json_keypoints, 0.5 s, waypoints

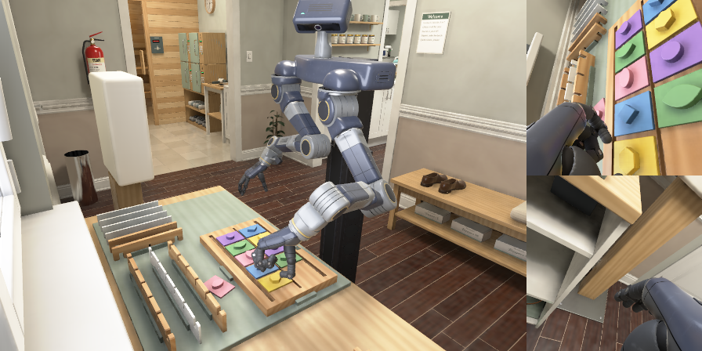R 211 -240 786, 0 0 -100, 100 0 0, 96, tips 15 -12 123, 21 106 124, 4 106 125, -13 107 122, -28 104 102. L 410 515 915, 22 23 -95, -70 72 1, 23, tips 16 -21 106, 16 -73 108, 6 -44 74, -10 -40 66, -21 -39 60. Base. Camera 656 1145 1448, -31 -87 -37, -94 33 1
{"right": {"points": [211.5, -239.8, 905.9, 153.1, -239.7, 786.1, 269.1, -240.1, 785.7], "thumb": [15.0, -12.1, 123.1], "index": [21.1, 105.7, 124.2], "middle": [3.9, 106.3, 125.3], "ring": [-12.5, 106.7, 121.6], "little": [-28.1, 104.4, 102.2]}, "left": {"points": [383.4, 487.2, 1029.0, 394.9, 530.0, 915.5, 424.6, 499.6, 915.0], "thumb": [16.1, -20.8, 106.3], "index": [16.5, -72.9, 108.0], "middle": [6.3, -43.7, 74.0], "ring": [-9.6, -40.1, 66.0], "little": [-21.3, -38.9, 59.6]}, "base": [0.0, 0.0, 0.000]}

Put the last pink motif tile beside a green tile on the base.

{"right": {"points": [211.7, -240.6, 906.3, 153.7, -240.1, 786.2, 269.7, -240.5, 786.3]}, "left": {"points": [467.5, 456.7, 1042.2, 485.7, 497.1, 928.7, 510.8, 462.3, 928.4], "thumb": [16.5, -21.1, 106.3], "index": [16.5, -73.0, 107.9], "middle": [6.3, -43.6, 73.2], "ring": [-9.6, -40.1, 66.1], "little": [-21.1, -38.9, 59.6]}, "base": [-0.2, 0.0, 0.000]}
